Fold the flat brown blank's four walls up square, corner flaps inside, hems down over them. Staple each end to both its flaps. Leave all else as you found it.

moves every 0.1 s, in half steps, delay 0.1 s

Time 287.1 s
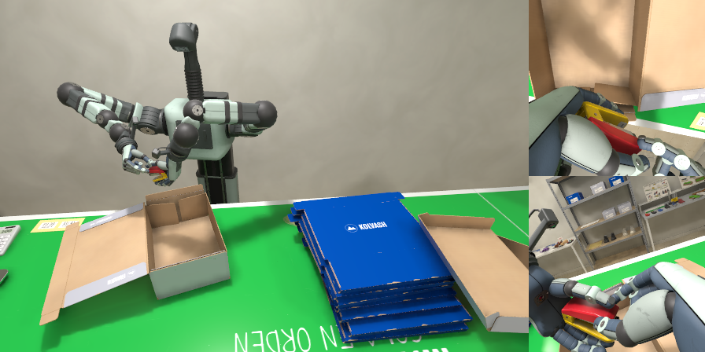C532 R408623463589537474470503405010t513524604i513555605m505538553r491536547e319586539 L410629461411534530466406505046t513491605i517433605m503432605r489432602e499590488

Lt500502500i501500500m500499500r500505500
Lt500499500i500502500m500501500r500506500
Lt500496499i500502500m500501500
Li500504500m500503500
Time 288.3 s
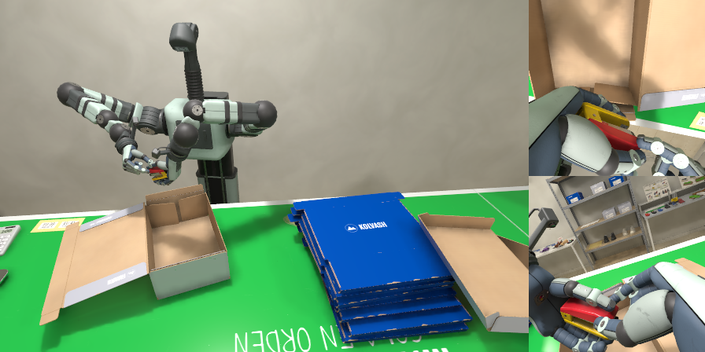C532 R408623463589537474470503405010t513524604i513555605m505538553r491536547e319586539 L410629461411533530466406505036t513486605i518438605m503437605r489443602e499590488

Rt500501500i500499500 Li500505499
Rt500499500i500501500 Lt501489498i500505499m500503500r500501500
Lt501492499i500504500
Rt500499500i500501500 Lt500496500m500503500r500503500
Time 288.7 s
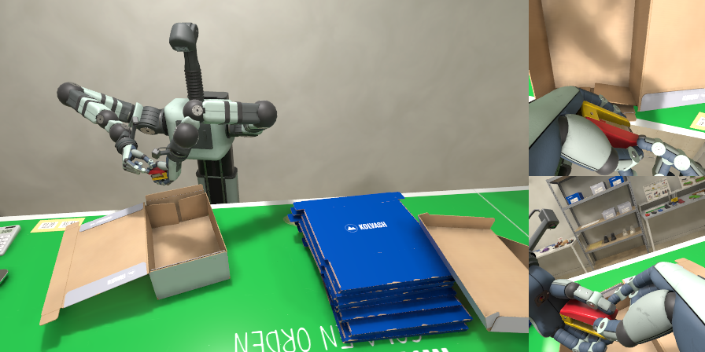C532 R408623462589537473470503405011t512523604i513556605m505538553r491536547e319586539 L410629461411534530466406505030t513482604i518440605m503439605r489443602e499590488

Rt500495500i500505500m500499504r500499503 Lt500499500i500503500
Rt500492500i500508500m500498506r500499504 Lt500499500m500502500
Rt500491500i500509500m500499507r500499504 Lt500499500i500502500m500501500
Ri500505500m500500505r500499505 Lt500499500i500501500
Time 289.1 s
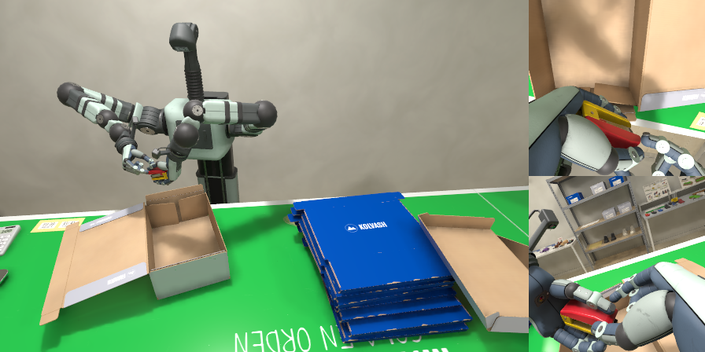C532 R408623463589537473470503405019t512517604i513562605m505536557r491535550e319586539 L410629461411534530466406505031t513483605i518440606m503439605r489446602e499590488

Rm500501504
Rr500499504 Lt500499500
hold
R487492508 Lt500494499i500503499
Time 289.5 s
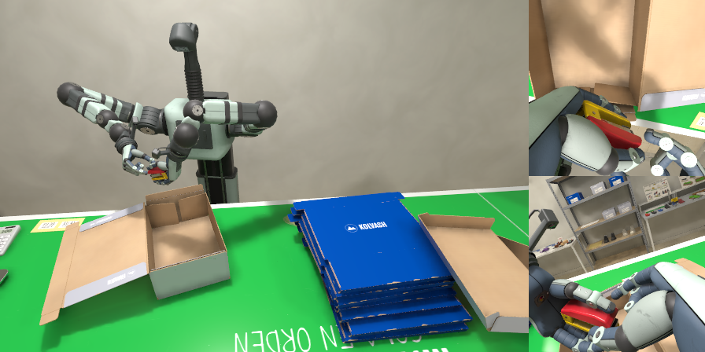C532 R408623463589537474470503405025t512513604i513565605m505537562r491534555e319586539 L410629461411534530466406505033t513485605i518440606m503439606r489446602e499590488

R458480516 Lt501489498i500505499m500503499
R436472523 Lt501489498i500506499
R429470526 Lt501490499i500507499m500505499r500501500
R442476522
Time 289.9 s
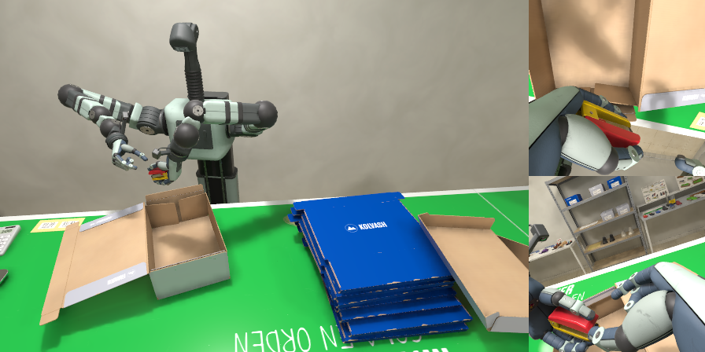C532 R398619466589537473470503405026t512513604i513565605m505537562r491534556e313590548 L411629461411533530467406505029t513482604i518441605m503440605r489446602e499590488

R473488510 Lt501491498m500505499
hold
L506500499
hold
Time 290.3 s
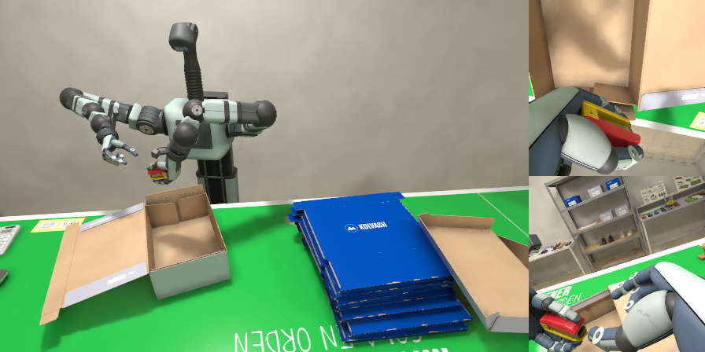C532 R393617467589537474470503405026t512513604i513565605m505537562r491534556e309595555 L410629461411534530466406505029t513482604i518441606m503441605r489447602e499590488

hold
hold
R499496504 L501496506
L501496504
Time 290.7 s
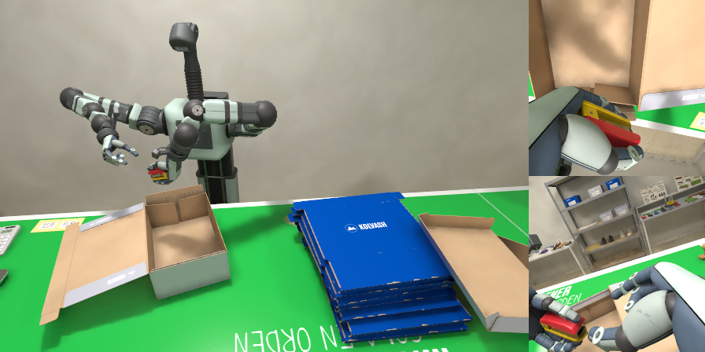C532 R393616467589537474470503405026t512513604i513565605m505537562r491534556e309595555 L410629461411534530466406505029t513482604i518441606m503441605r489447602e499590488

hold
hold
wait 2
B497495503
B491484508
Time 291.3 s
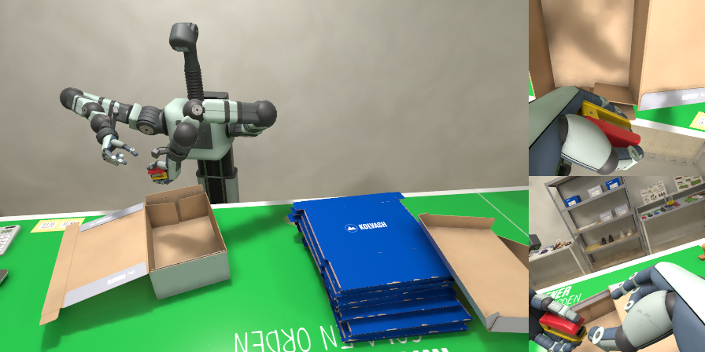C532 R393616467589537474470503405026t512513604i513565605m505537562r491534556e309595555 L410629461411533530466406505029t513482604i518441606m503441605r489447602e498590489

B484472514
B479462519
B475454523
B472449526
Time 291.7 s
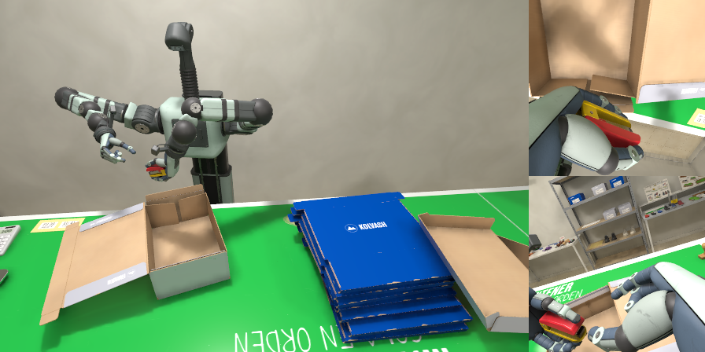C532 R388616473590538477474503403026t512513604i513565605m505537562r491534556e300596558 L406629467410533527467406504029t513482604i518441606m503441605r489447602e492589498

B472447527
B473449526
B475454524
R506500500 B478460521
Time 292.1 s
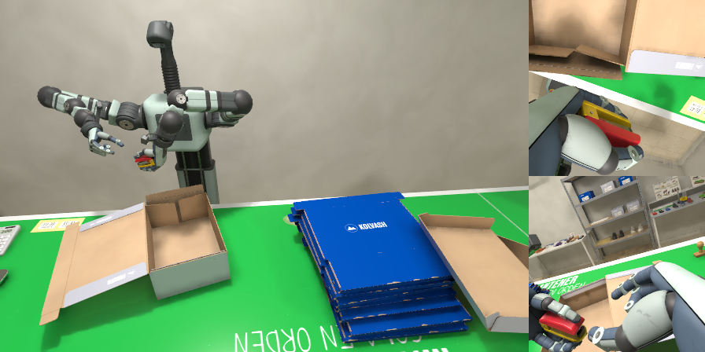C532 R373616485592537484482503402026t512513604i513565605m505537562r491534556e281595562 L392629481408534519466406501029t513482604i518441606m503441605r489447602e477590518

B483469516
B489481510
B495492504
hold
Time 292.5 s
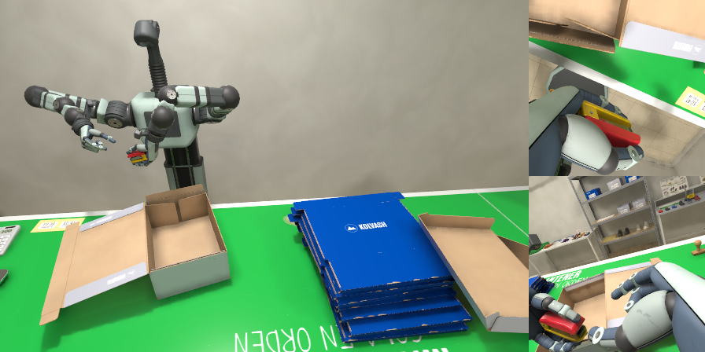C532 R365616492592537489487503401026t512513604i513565605m505537562r491534556e269595563 L383629489407534515466406500029t513482604i518441606m503441605r489447602e467590530

Lt499491498i499507498
hold
L494496508500500500500
L494496508
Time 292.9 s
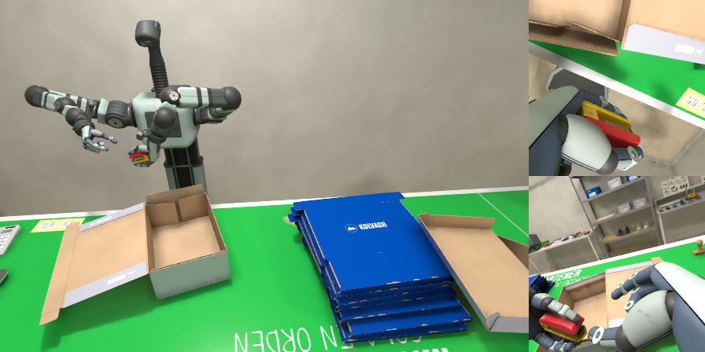C532 R367616491592538489487503401026t512513604i513565605m505537562r491534556e269595564 L385629488407533515466406499029t512482604i517442605m503441605r489447602e467590530

hold
hold
Lt501490499
L504500502
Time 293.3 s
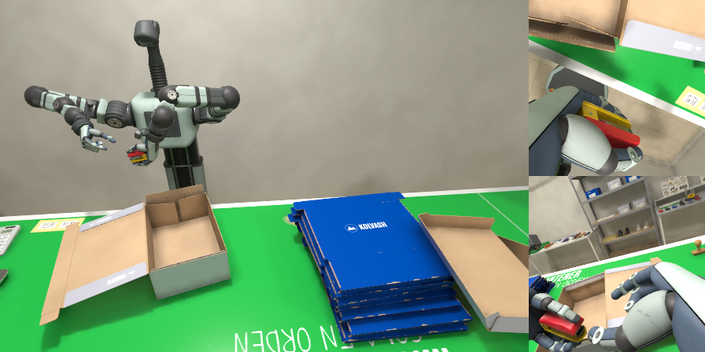C532 R365616492592537489487503401026t512513604i513565605m505537562r491534556e268595564 L384629489407533515466406499029t512482604i517442605m503441605r489447602e467590530

Ri500501500
Rt500498501i499504501
Rt500491501i499511501
Rt500483500i500518499
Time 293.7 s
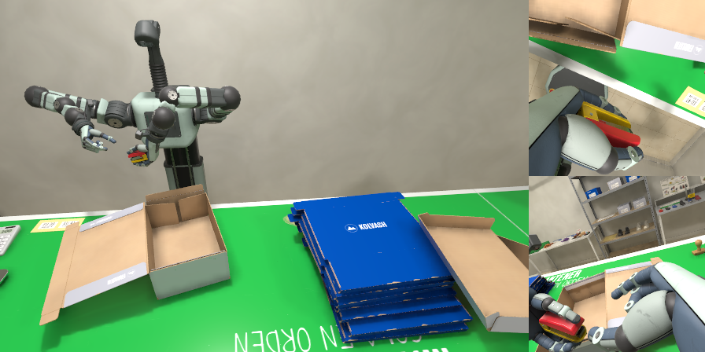C532 R365616492592537489487503401029t512511605i512568606m505537562r491534556e268595564 L384629489407533515466406499029t512482605i517442605m503441605r489447602e467590530

Rt501480499i501518498 L502498502
Ri501512498
Rt500492498
hold
